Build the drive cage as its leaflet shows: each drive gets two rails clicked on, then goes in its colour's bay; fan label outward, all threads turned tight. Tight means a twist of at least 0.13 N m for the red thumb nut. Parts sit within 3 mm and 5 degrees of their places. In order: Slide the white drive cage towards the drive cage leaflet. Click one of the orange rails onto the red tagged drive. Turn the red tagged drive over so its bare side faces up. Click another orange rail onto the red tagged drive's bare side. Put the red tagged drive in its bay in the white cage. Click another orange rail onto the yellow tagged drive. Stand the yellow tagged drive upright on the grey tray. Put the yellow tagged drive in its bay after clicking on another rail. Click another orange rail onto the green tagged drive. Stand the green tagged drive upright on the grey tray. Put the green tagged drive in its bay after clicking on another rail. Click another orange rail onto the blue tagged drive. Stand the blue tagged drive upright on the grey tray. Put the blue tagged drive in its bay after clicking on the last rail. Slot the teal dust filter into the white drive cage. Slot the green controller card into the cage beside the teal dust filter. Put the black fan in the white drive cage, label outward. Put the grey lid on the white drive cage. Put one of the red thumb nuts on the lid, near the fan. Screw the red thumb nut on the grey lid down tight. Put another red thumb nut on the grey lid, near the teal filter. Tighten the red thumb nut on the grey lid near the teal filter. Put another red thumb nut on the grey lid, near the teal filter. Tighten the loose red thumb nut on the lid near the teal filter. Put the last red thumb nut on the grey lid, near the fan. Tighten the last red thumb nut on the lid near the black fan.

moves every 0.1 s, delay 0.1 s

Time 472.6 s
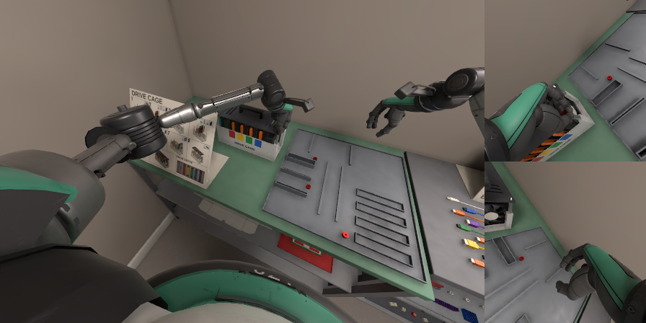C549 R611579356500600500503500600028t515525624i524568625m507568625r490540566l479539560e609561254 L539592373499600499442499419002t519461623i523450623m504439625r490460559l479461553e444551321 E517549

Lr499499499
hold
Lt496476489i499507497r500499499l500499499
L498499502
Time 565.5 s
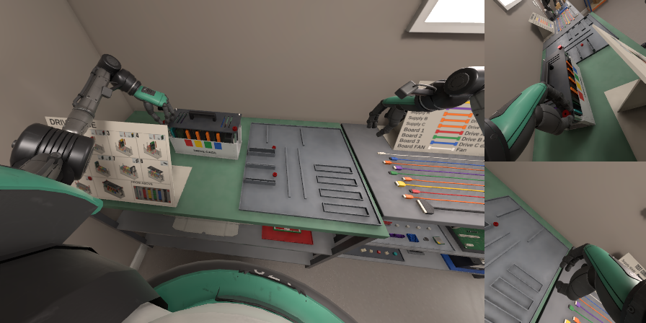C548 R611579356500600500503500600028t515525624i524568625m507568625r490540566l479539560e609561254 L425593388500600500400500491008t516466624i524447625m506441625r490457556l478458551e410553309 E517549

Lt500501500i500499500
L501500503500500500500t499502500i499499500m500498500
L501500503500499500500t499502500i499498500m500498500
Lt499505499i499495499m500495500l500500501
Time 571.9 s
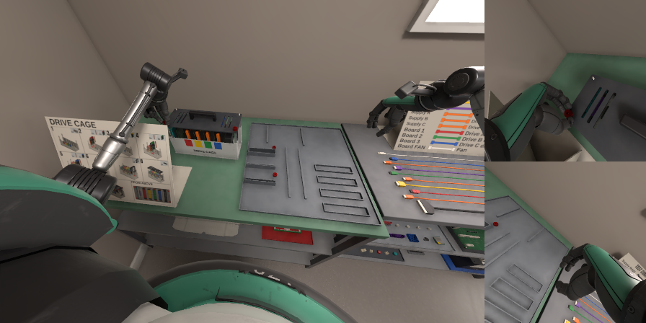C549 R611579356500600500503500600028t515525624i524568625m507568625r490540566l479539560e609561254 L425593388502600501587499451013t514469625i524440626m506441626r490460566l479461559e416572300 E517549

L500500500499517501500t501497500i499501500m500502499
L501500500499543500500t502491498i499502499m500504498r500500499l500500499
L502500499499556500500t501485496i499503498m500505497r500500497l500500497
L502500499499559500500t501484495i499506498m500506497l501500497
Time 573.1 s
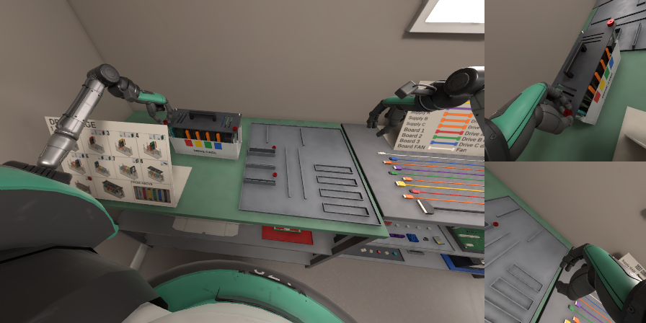C549 R611579356500600500503500600028t515525624i524568625m507568625r490540566l479539560e609561254 L425593388499600499423499436010t515467625i524442625m506442625r490460559l479460553e400562295 E517549

L500500499500542500500
L500499499500521500500
Lt499486495r499499499l500499499
hold
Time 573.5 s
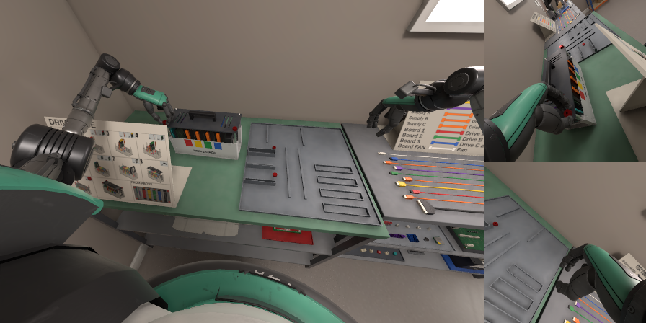C549 R611579356500600500503500600028t515525624i524568625m507568625r490540566l479539560e609561254 L425593388501600500400501491010t515467625i524442625m506442625r490459557l479459551e410553308 E517549

Lt499490497i499504499m500505498r499499499
Lt500495499i500502500m500503499
L500500499500498501500t501500500i500501500m500501500r501501500
Lt501501500i500499500m500499500r501501501
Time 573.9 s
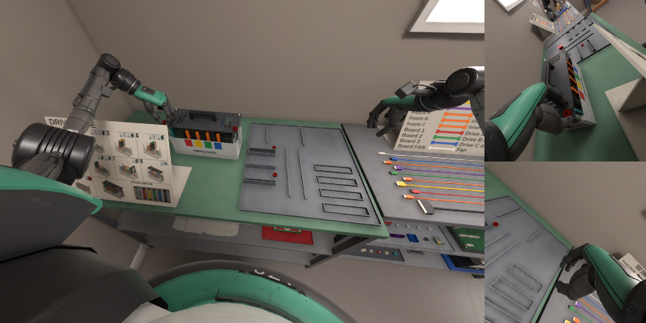C549 R611579356500600500503500600028t515525624i524568625m507568625r490540566l479539560e609561254 L425593388500600500400500491011t514467624i524442626m507442626r490459556l478458551e410553308 E517549

L500500499500500500500t500501500i500498500m500498500
L500499500500489500500t500502500i500497500
L500498500500468500500t500502500i500497500m500497500
L500498500501452500500t501505500i500494500m500494500r500500503l500502503
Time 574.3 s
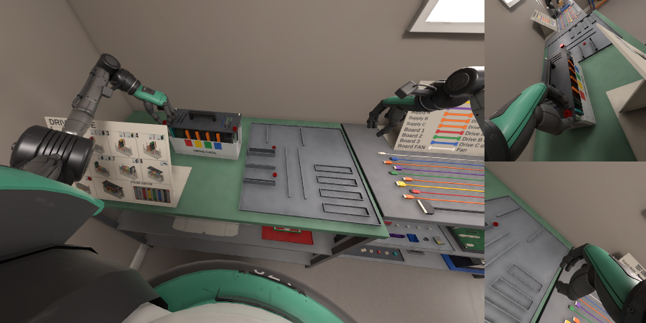C549 R611579356500600500503500600028t515525624i524568625m507568625r490540566l479539560e609561254 L425593388500600500401500484015t514469625i524440626m507440626r491460557l478458551e409555306 E517549

L501497500501446499500t501503500r500501504l500501503
L502498500501445499500l500502506e480514465
L502499500501444500500r499500505l500500504
L502499500501444500500l500500502
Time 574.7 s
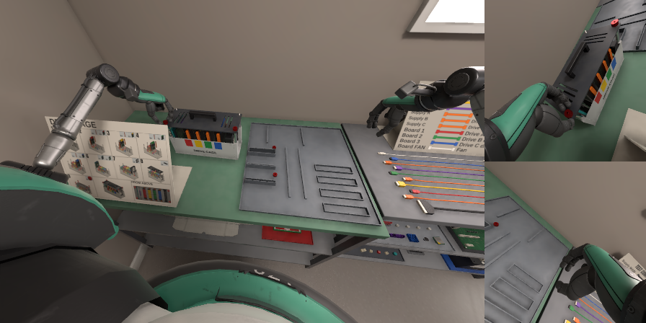C549 R611579356500600500503500600028t515525624i524568625m507568625r490540566l479539560e609561254 L425592388500600499441499419024t515473625i524434626m507434626r491460561l478460554e398563291 E517549

L501499501502443500500r500499503l500500502
L500500501501441500500t500495500i500504500m500505500r500500503l501501503
L499500501501440500500t500494500i500506500m500506500r500500502
L499500500501440500500t500494500i500506500m500506500
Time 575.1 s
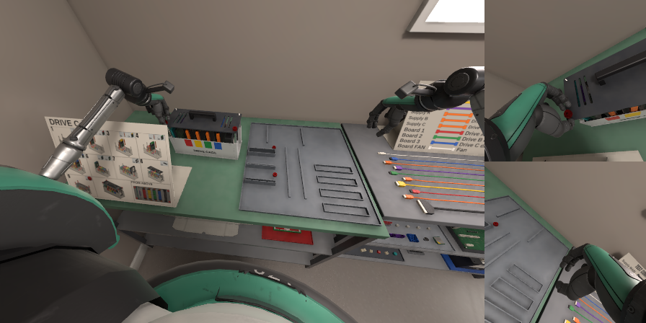C549 R611579356500600500503500600028t515525624i524568625m507568625r490540566l479539560e609561254 L425592388500600500523500403023t515472625i524435626m507435626r490460565l478460558e399567288 E517549

L499501500500440500500t500494500i500506500m500506500
L500501500499446501500t500499499i500506499m500506499
L501501500499468502500m500507499
L501501500499495501500t502493498i499503499m500502498
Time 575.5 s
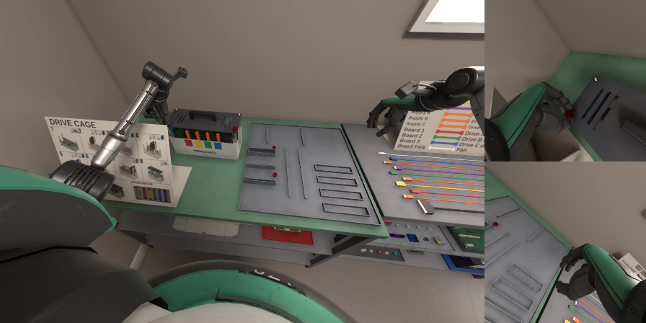C549 R611579356500600500503500600028t515525624i524568625m507568625r490540566l479539560e609561254 L425592388501600501589499454012t514469625i524442626m507442626r490460566l479461560e415571301 E517549

L501501500499526500500t502487497i498504499m499504498r500500498l500500498
L501500499499548500500t502483495i498505498m499506496r500500497
L501500499499557501500t502483495i499506498l501500497
L501500500499560501500t501485496i499507497m500507497r500500497l501499497
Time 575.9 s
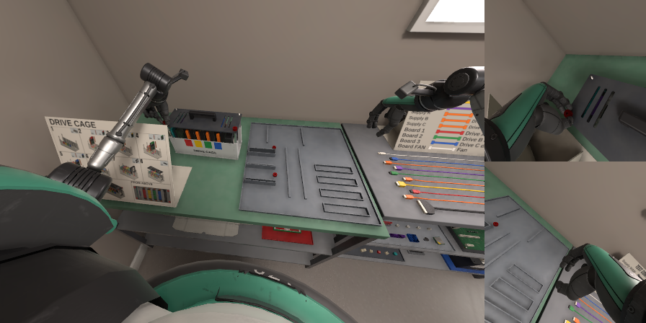C549 R611579356500600500503500600028t515525624i524568625m507568625r490540566l479539560e609561254 L425593389500600500579500439010t515468625i524442626m506442626r490460565l479461559e410571296 E517549

L502500501499560500500i498508497r500500497
L502499500499559499500r500500497l500500498
L501499500499558499500r500500497l500500498
L501500500500557499500
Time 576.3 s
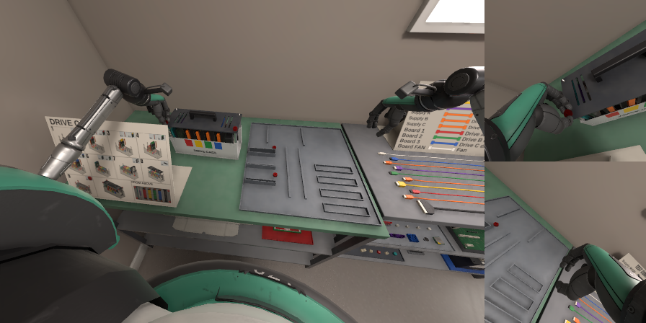C549 R611579356500600500503500600028t515525624i524568625m507568625r490540566l479539560e609561254 L425593388499600499492499400010t515466625i524442625m506442626r490460561l479460555e397565287 E517549

L500500500500556499500r500499497l500499498
L500500500500556499500
L500500499500555500500
L499501499500553500500t500485495r500499498l500499498
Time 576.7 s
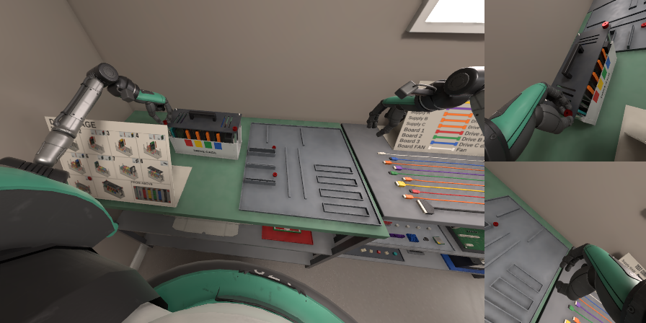C549 R611579356500600500503500600028t515525624i524568625m507568625r490540566l479539560e609561254 L425593388500600500420500441010t515467625i523442625m506442625r490459558l479460553e400560295 E517549

L500500499500538500500
L500500499500516500500
Li499506498r499498499
L499500499500500501500
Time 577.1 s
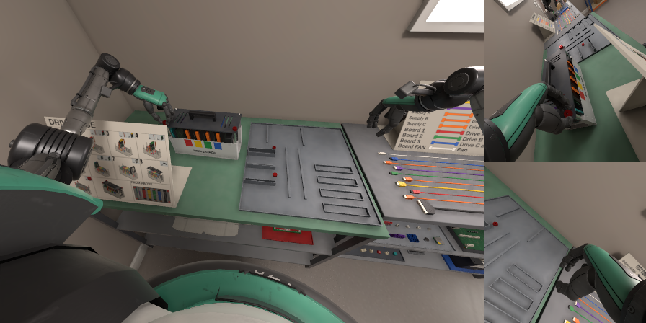C549 R611579356500600500503500600028t515525624i524568625m507568625r490540566l479539560e609561254 L425593388501600500400501491010t514467625i523442625m506443625r490459556l478459551e410553308 E517549

L500500499
Lt501487496m500506497
L500500499500499500500t500494498i500502499m500503499
L500500499500498500500t500501500i500499500m500499500
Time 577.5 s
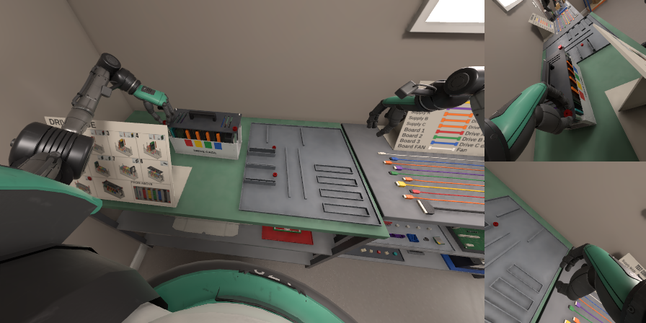C549 R611579356500600500503500600028t515525624i524568625m507568625r490540566l479539560e609561254 L425593388500600500400500492010t514467625i524443625m506442625r490457556l478458551e410553308 E517549

hold
Lt500501500i500498500m500498500
L499500500500484500500t500501500i500497500m500498500
L500499500500463500500t500503500i500496500m500496500
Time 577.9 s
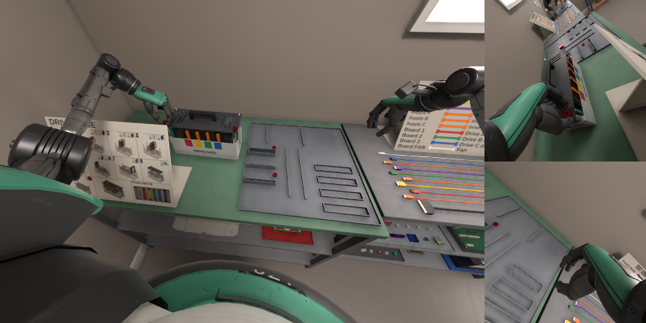C549 R611579356500600500503500600028t515525624i524568625m507568625r490540566l479539560e609561254 L425592388500600500400500490013t514469625i524441625m506441626r490457556l478458551e409553308 E517549

L500497500500450500500t501505499i500494500m500493499r500500503l500501504
L500497499501446500500t501503500i500495500m500494500r500501504l500501503
L502498500502445500500r500502507l501502506e483516467
L503498500502444500500t501500500m500499500l500500503e496519478
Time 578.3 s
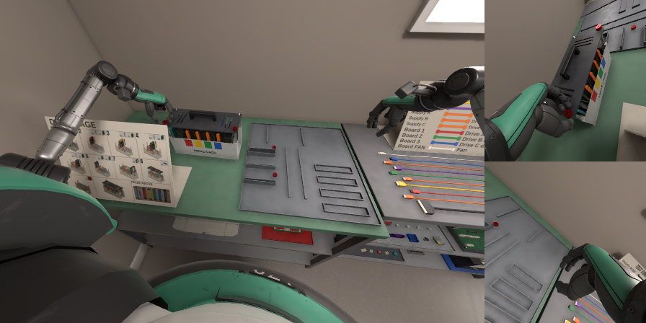C549 R611579356500600500503500600028t515525624i524568625m507568626r490540566l479539560e609561254 L425593388499600499428499430024t514473624i524435625m506434625r490458558l478459553e398560293 E517549

L502499501501443499500r500500504l500499503
L500499501501442499500r500500502l500500502
L499500501501441500500t500494500i500504500m500505500r500501503l501501503
L499500501501441501500i500505500
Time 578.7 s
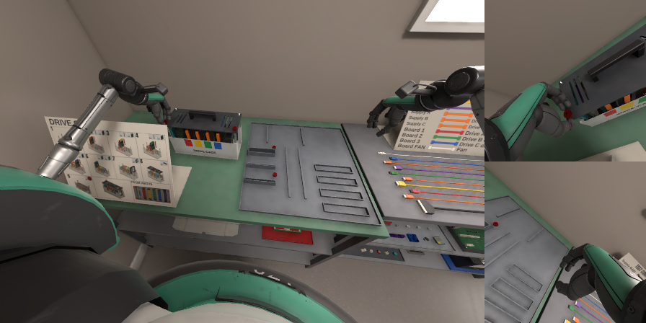C549 R611579356500600500503500600028t515525624i524568625m507568625r490540566l479539560e609561254 L425592388501600499495499400025t515473624i524434625m506434625r490459563l478459557e398567287 E517549

L499500500500440501500
L499501500500440501500t500495500i500505500m500505500
L500501500500450501500t500500499i500505500m500505500
L501500500499473501500t501500500i500505500m500505500
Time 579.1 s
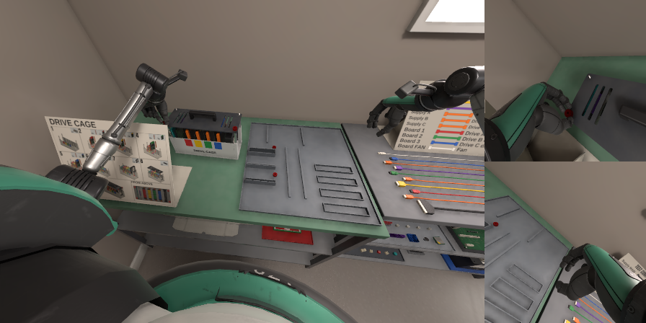C549 R611579356500600500503500600028t515525624i524568625m507568625r490540566l479539560e609561254 L425593388501600501581499442015t514468625i524439625m506439625r490460566l479461559e413572298 E517549

L500500500499501501500i499500500m500505500
L500500500499531501500t501493499i499502499m500502499
L501500499499551501500t501488497i499504499m500503498r500500498l500500498
L501499499499558500500t500485495i499506498m500503497r500500497l501500497
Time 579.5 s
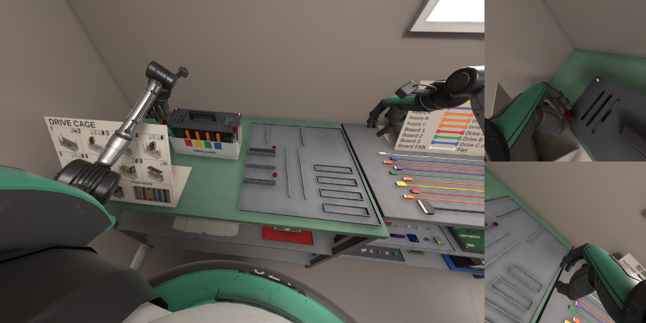C549 R611579356500600500503500600028t515525624i524568625m507568625r490540566l479539560e609561254 L425593388500600500583500444012t515469625i523441626m506443626r490460566l479461559e414572299 E517549

L502499500499559500500t500486495m500505497
L502499501500560500500t499488496i499508497r500500497l501499497
L502499500500559499500m500507497r500500497
L501499500500557499500i499506498l500500498
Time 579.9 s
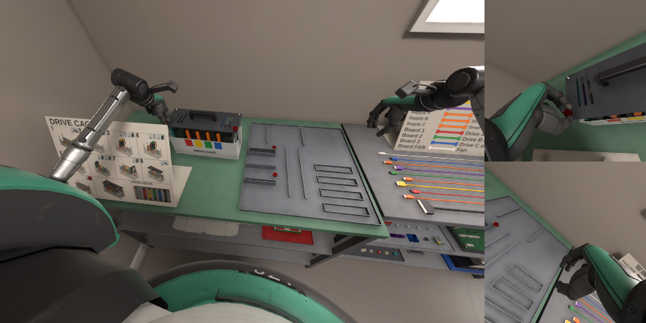C549 R611579356500600500503500600028t515525624i524568625m507568625r490540566l479539560e609561254 L425593388499600499509499400010t514466624i524442625m506441625r490460563l479460556e399568288 E517549

L501499500499556499500r500500497l500500498
L501499499499556499500
L501499499500556499500m499505498r500499497l500499498
L500500499500556499500
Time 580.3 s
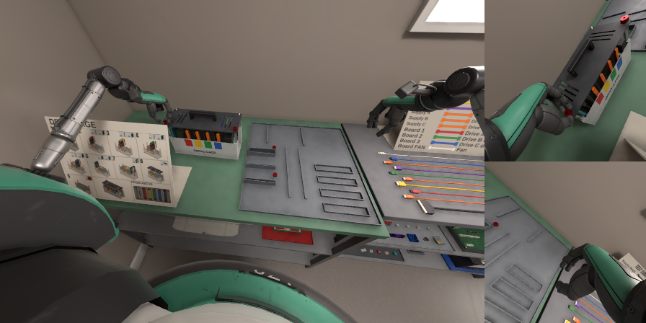C549 R611579356500600500503500600028t515525624i524568625m507568625r490540566l479539560e609561254 L425593388499600499431499427010t516467624i524442625m507442625r490460559l479460554e398562292 E517549

L500500499500552500500
L500499499500534500500t494488496r500499498l500499498
hold
hold
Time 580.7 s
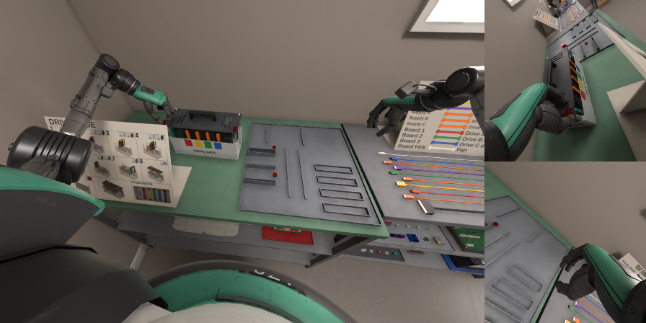C549 R611579356500600500503500600028t515525624i524568625m507568625r490540566l479539560e609561254 L425593388501600500401501489009t519466624i524442625m505444624r490459557l478459552e410553307 E517549

Lt492488496m501502499r500498499
L500499499500500500500
hold
hold
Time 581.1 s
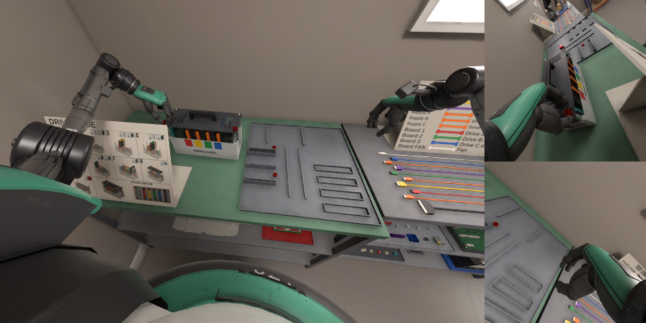C549 R611579356500600500503500600028t515525624i524568625m507568625r490540566l479539560e609561254 L425593388501600500400501491009t514466624i524441626m506444624r490457556l478458551e411553308 E517549

hold
L500499497500499501500t497489497
L501500497500498501500t499495499i499503499m500501500
L500500497500499501500t500501500i500499500m500500499
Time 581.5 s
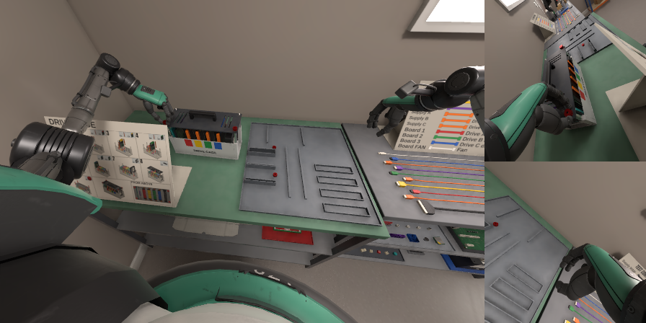C549 R611579356500600500503500600028t515525624i524568625m507568626r490540566l479539560e609561254 L425592388501600500400501490009t514466624i524441626m506443625r490457556l478458551e410553308 E517549

L500500497500497501500m500499500
L500499498500478501500t500501500i500498500m500498500
L500498499500456501500t500501500i500497500m500498500
L499498499501446500500t500503500i500495500m500496500
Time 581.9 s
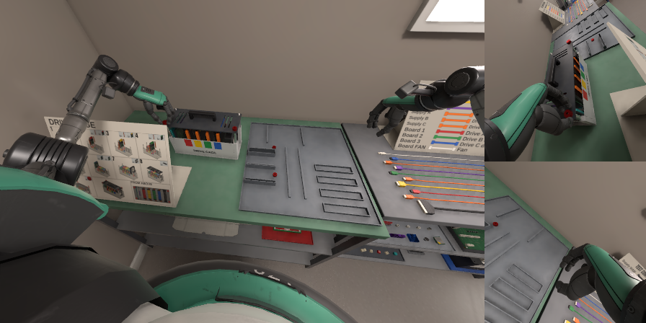C549 R611579356500600500503500600028t515525624i524568625m507568626r490540566l479539560e609561254 L425592388500600500403500477014t514469625i524440626m506441625r490457556l478458551e406556304 E517549

L500498500501444500500t501505500i500494500m500493500r500502504l500502504
L502498500501444500500t501503500i500496500m501492500l500501503e488517470
L502499500502443500500m501495500r500502507l501502506
L501500501502442500500m500499500l501500503e506516492
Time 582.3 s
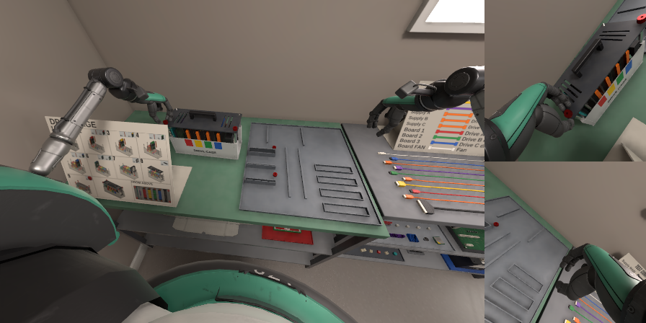C549 R611579356500600500503500600028t515525624i524568625m507568625r490540566l479539560e609561254 L425592388500600499451499413024t514473625i524434626m506434625r490459559l478460553e397563289 E517549

L500499501502441500500t500497500i500502500r500501506l501501505
L499499500501440500500t500493500i500506500m500504501
L499499500501440501500m500504501
L499500501501440501500t500494500i500506500m500505500l500500501
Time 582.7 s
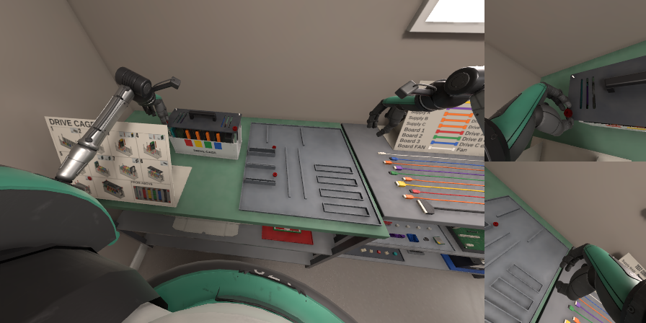C549 R611579356500600500503500600028t515525624i524568625m507568625r490540566l479539560e609561254 L425592388502600499546499411018t515469625i524437626m506435626r490460566l479461559e402570290 E517549

L499500501501441501500t500495500i500506500m500506500
L500500500500458502500t501499500i500506500m500506500
Lt502499499i499501499m500506499
L499500500500514501500t502495499i499504499m500502499
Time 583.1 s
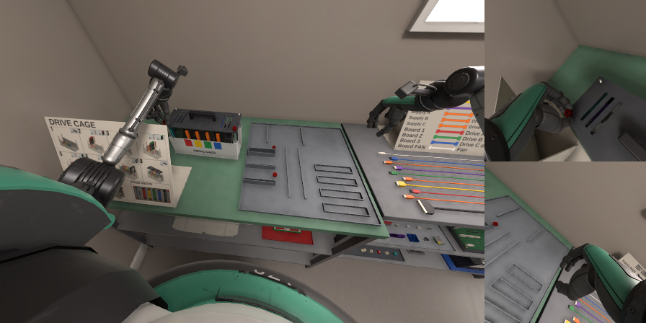C549 R611579356500600500503500600028t515525624i524568625m507568625r490540566l479539560e608561254 L425592388501600500592499462012t513468625i525441627m506440626r490460566l479461559e418571302 E517549

L499500500500541500500t502489497i498506498m500503498r500500499l500500499
L500499499500555500500t501484496i499508498m500504498r500500497l500500497e457497468
L501499499500559501500t500482494l501500497
L502499500500560500500t498483495i498509497m500504498r500500497
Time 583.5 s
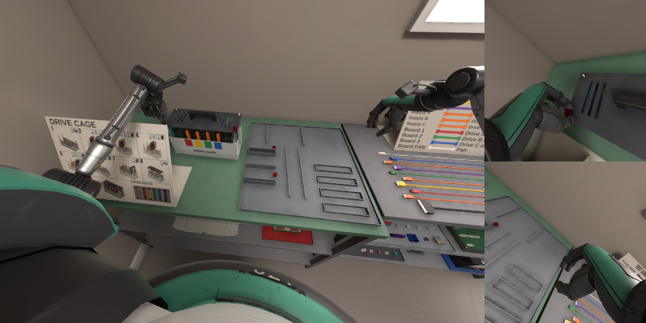C549 R611579356500600500503500600028t515525624i524568625m507568625r490540566l479539560e609561254 L425593388500600499554499416010t517466625i525441626m506442625r490460564l479461558e408571294 E517549

L501499501500560500500t496485495m500505498r500500497l501499498
L501499501500559499500t494487496l500500498
L500499500500557499500t493487495r500500497l500500498
L499499500500556499500t492486495i499506498m500507497r500500497l500500498
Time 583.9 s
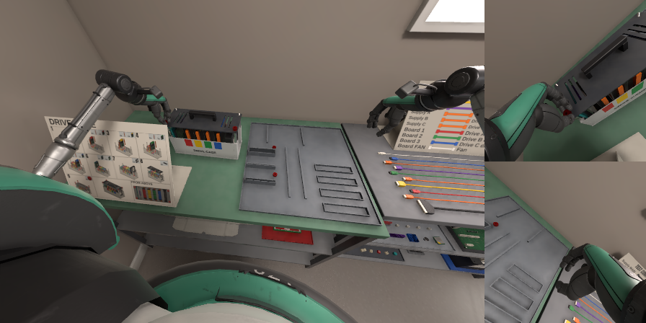C549 R611579356500600500503500600028t515525624i524568625m507568625r490540566l479539560e609561254 L425593388499600499469499405007t519464625i523444625m506440626r490460561l479460555e396565287 E517549

L497499500500556499500i500503499m500508496l500499498
L496499501500555499500i500501499r500499498l500499498
L496500502500555500500l500499498
L496500502500546500500t495490496i499504499m499507497r499499498
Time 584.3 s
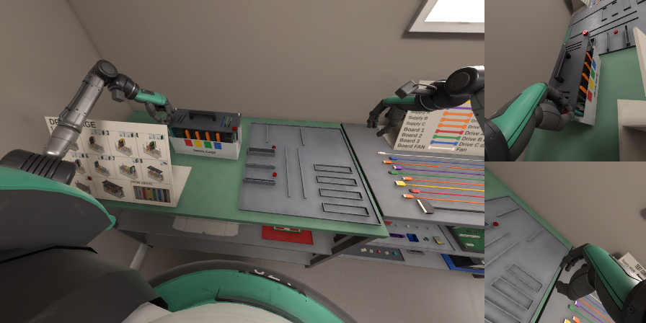C548 R611579356500600500503500600028t515525624i524568625m507568625r490540566l479539560e609561254 L426593388500600500408500460001t522459623i523447624m507440625r491460558l479460553e401560298 E517549

L497499503500525500500
hold
L498499502500501500500r500498499l500499499
hold
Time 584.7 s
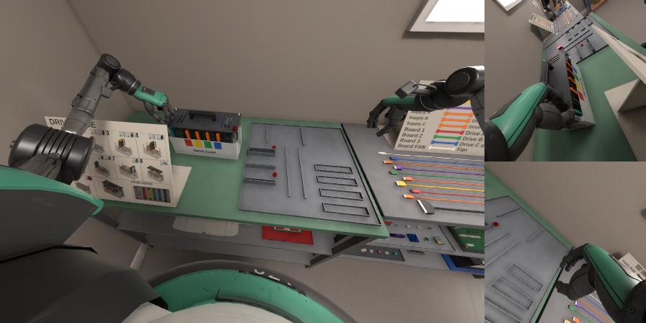C549 R611579356500600500503500600028t515525624i524568625m507568625r490540566l479539560e609561254 L425593388500600500400500492000t525455622i523447625m505441625r490459557l478459551e409554308 E517549

L498499502
L500501501500500500500
hold
hold
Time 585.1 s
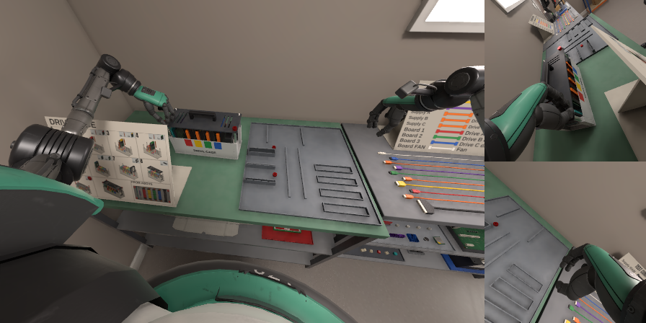C549 R611579356500600500503500600028t515525624i524568625m507568626r490540566l479539560e609561254 L426593388501600501400501492000t525454621i523447625m505442625r490457556l478458551e409554308 E517549

Lt492497499
L498500501t493498500i499505498
L497500502t492504501i499501499m501501499r500501502l500501501
L497499502t491513503i500493500m501495500r500502506l501501503
Lt490520503i501488500m501491500r500503507l501502508
L497499502500499501500t489522504i500491500m500491501r500501507l500502505
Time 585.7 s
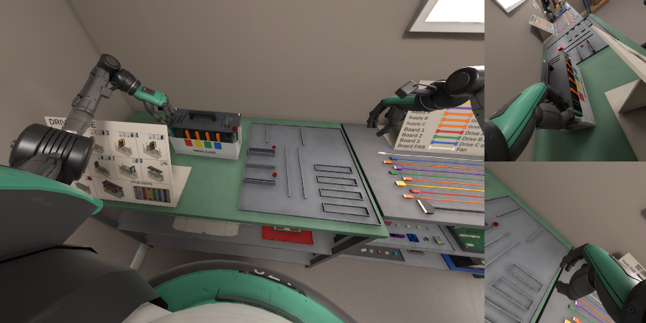C549 R611579356500600500503500600028t515525624i524568625m507568625r490540566l479539560e609561254 L426593388501600500400501492000t525454621i523442626m506441625r490459558l478459552e409553308 E517549

Lt487524504m500495501l500501503
L497502502t487518502r500500502l500500502
Lt497504500r500500502
Lt502497500
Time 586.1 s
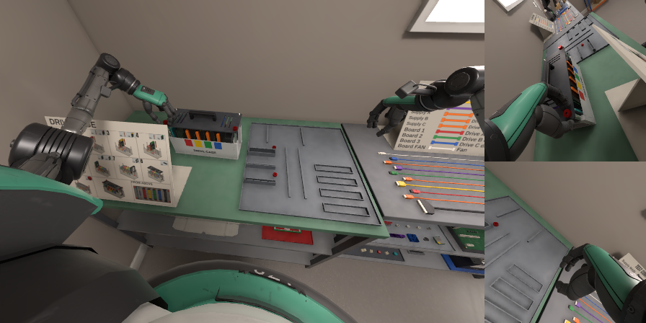C549 R611579356500600500503500600028t515525624i524568625m507568625r490540566l479539560e609561254 L425592388500600501400500491027t514475625i523433626m506433625r490460565l478461557e410553308 E517549

L501499499500495501500i500499500l500500501
L501498500500476501500t502496500
L501498501500457501500
L501497500501448500500
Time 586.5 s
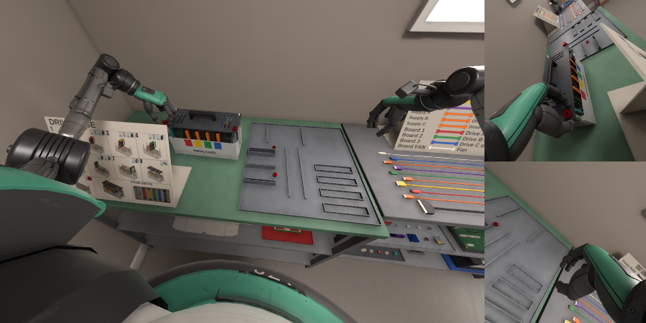C549 R611579356500600500503500600028t515525624i524568625m507568625r490540566l479539560e609561254 L425592388499600500403499476027t514475625i523433626m506433626r490460566l478461559e406556304 E517549

L502497500502445499500
L502498500502445499500
L502499500501445499500i500501500
L502501500501445500500
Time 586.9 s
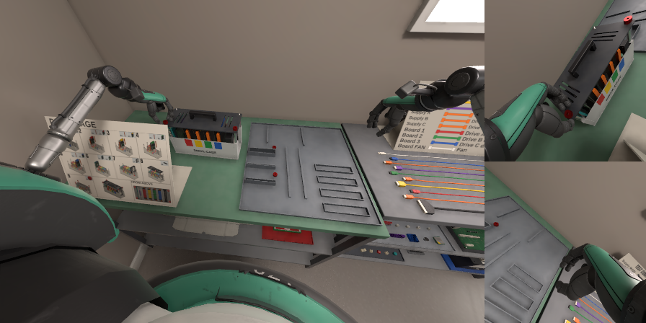C549 R611579356500600500503500600028t515525624i524568625m507568625r490540566l479539560e609561254 L425592388499600499450499413026t515474625i523432626m506433626r490460566l478461559e395561289 E517549

L501501501501448500500
L500500501501467500500
L499500501501488500500
hold
